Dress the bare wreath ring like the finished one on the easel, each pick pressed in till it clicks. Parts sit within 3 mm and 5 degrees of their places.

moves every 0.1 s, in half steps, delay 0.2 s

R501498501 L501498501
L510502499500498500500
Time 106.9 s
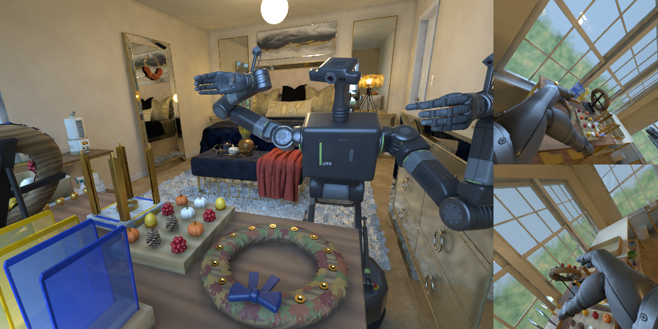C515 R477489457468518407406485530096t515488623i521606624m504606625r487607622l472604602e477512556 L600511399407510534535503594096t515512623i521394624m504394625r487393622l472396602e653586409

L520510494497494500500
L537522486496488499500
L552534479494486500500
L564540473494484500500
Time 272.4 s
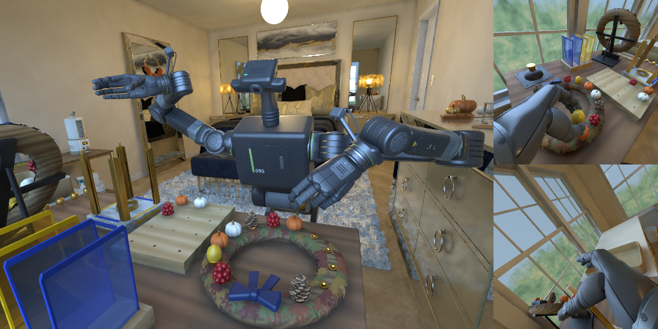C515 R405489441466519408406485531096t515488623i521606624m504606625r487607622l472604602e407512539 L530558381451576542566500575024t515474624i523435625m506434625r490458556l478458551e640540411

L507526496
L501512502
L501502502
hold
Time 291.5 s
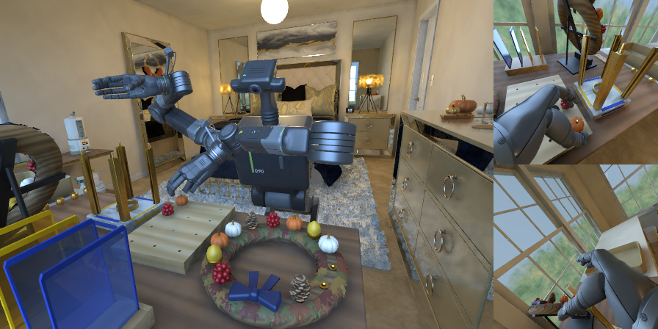C515 R405489441466519408406485531096t515488623i521606624m504606625r487607622l472604602e407511539 L448565432445577533551500586060t515491624i524416626m507416625r490460566l479461559e548527388

L504544498i500505500m500505500
L502538499t500496500i500505500m500505500
L503526501t500496500i500505500m500505500
L504518503t500496500i500505500m500505500e496504502
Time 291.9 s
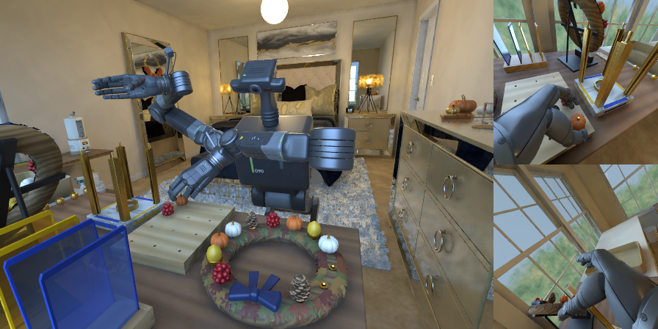C515 R405489441466519408406485531096t515488623i521606624m504606625r487607622l472604602e407511539 L448571432445577533551500586051t515486624i523420625m507421625r490460566l479461559e548531387

Lt500496500i500504500m500505500e498500501
L503502501t500496500i500504500m500505500
Lt500496500i500504500m500505500
Lt500496500i500504500m500505500
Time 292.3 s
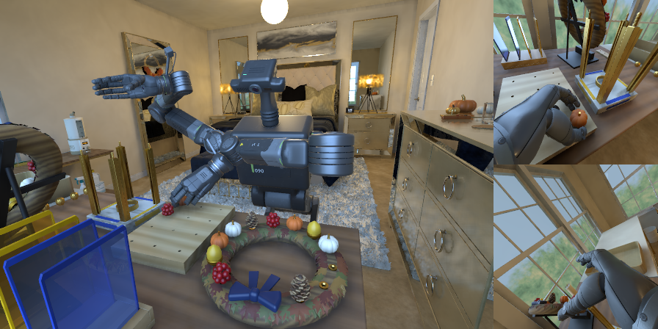C515 R405489441466518408406485531096t515488623i521606624m504606625r487607622l472604602e407511539 L448575432445577533551500586041t515482624i523426625m507427625r490460566l479461559e547533387

Lt500501500i500504500m500505500
Li500504500m500499500
Li500504500
Lt500496500i500500499m500502499
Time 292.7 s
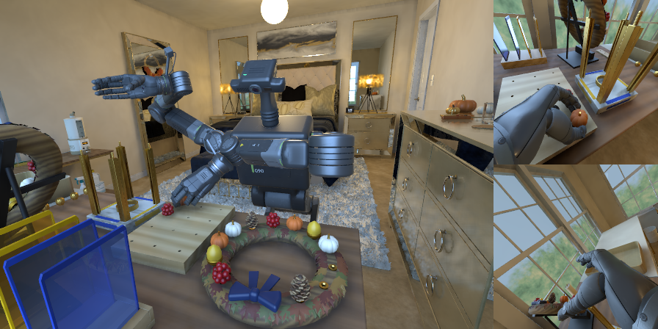C515 R405489441466519408406485531096t515488623i521606624m504606625r487607622l472604602e407511539 L448575431445577533551500586034t515480624i524430625m507431626r490460566l479461559e547533386

Lt501491499i500501499m500505499r500499498l500499499
L501490502t501493499r500500497l500500498
L501474502l500500497
L504450500t500495499i499503500r500500497l501500497
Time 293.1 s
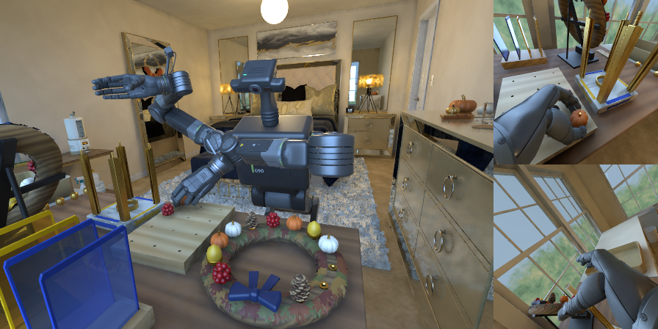C515 R405489441466519408406485531096t515488623i521606624m504606625r487607622l472604602e407511539 L448575431445577533551500586033t515479624i524431625m507432625r490460566l479461559e548533386

L507426496t500494499i499504500m499504499r500500497e513452507
L521418480l501499498e536452500
L542422456t500492499m500505499r500500497l500500498e569460489
L566444432500498500500i500504499l500500498e595482480
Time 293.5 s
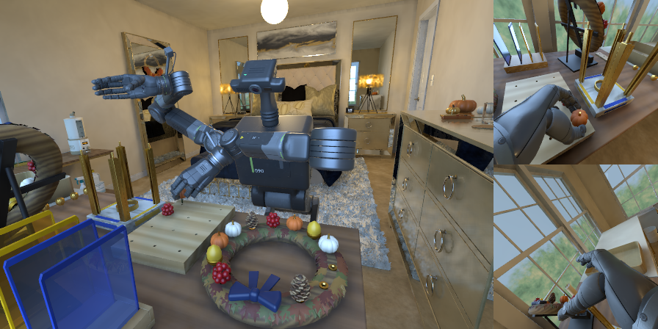C515 R405489441466518408406485531096t515488623i521606624m504606625r487607622l472604602e407511539 L448567431445577533551500586031t515478624i523432625m507432625r491460562l479461556e549529387

L580470419500492500500r499500497l500500498e609494480
L584490414500484500500
L586496413500480500500m499505498r499499498l500499499
L587500415500476500500
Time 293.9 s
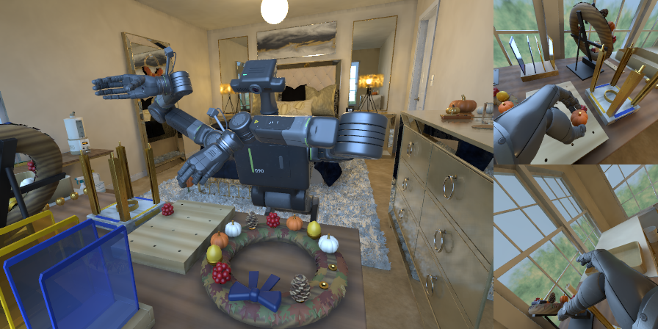C515 R405489441466519408406485531096t515488623i521606624m504606625r487607622l472604602e407511539 L459556420444577531549500587029t515477624i523433625m507433625r491460559l479461553e565523384

L586498413500474500500e598510503
L587498415500472500500r500499499l500499499e595508510
L586498413500470500500e591508514
L585498416500470500500t499492499m500505499r500498499l500499499e583512518
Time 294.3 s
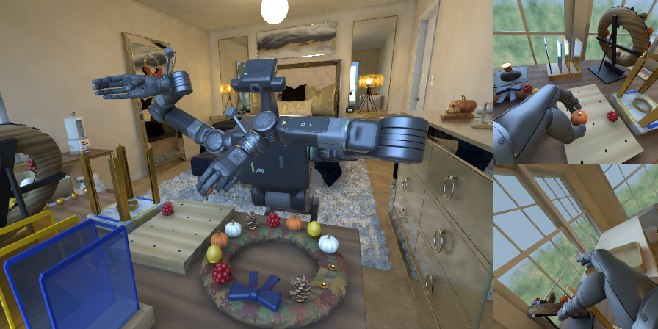C515 R405489441466519408406485531096t515488623i521606624m504606625r487607622l472604602e407511539 L474556403440576523536500593028t515477624i523434625m506434625r490459557l478460552e585526383

L586498413499468498500e580514520
L587496415499468498500e573512523
L586498413500468500500e572512526
L584498414500468500500
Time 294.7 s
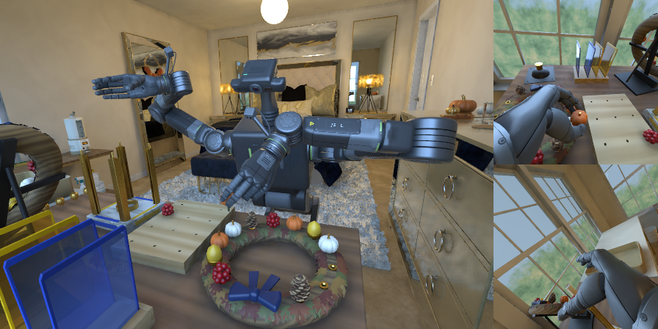C515 R405489441466518408406485531096t515488623i521606624m504606625r487607622l472604602e407512539 L493556383436577509514500599027t514476624i523434625m506434626r490458556l478458551e605529388

L584498414500470500500
L584498414500470500500
L586498413498472501500
L586500413497474499500e546512528
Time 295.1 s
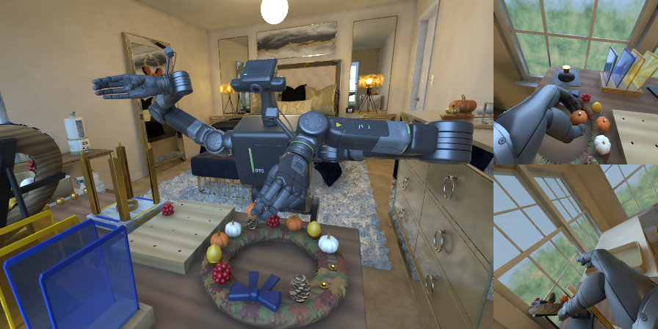C515 R405489441466518408406485531096t515488623i521606624m504606625r487607622l472604602e407512539 L506556368436577497496500600027t514476624i523434625m506434626r490457556l478458551e615531391

L586504413499476498500e543512527
L576516420500482500500e538514526
L562534437500490500500t500492499i500504500m500507498
L542542456
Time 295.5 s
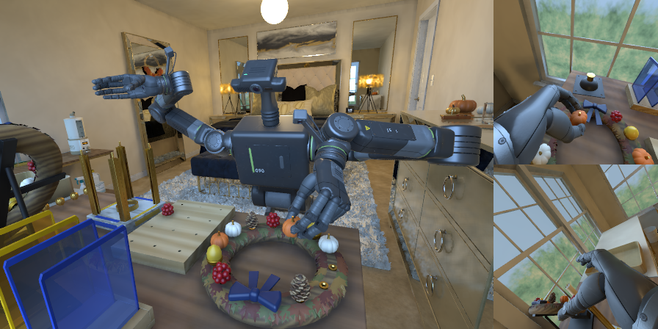C515 R405489441466519408406485531096t515488623i521606624m504606625r487607622l472604602e407512539 L524557349438577485477500597026t514475624i523434625m506434626r490457556l478458551e626535398

L523542479
L510530493
hold
L499502503
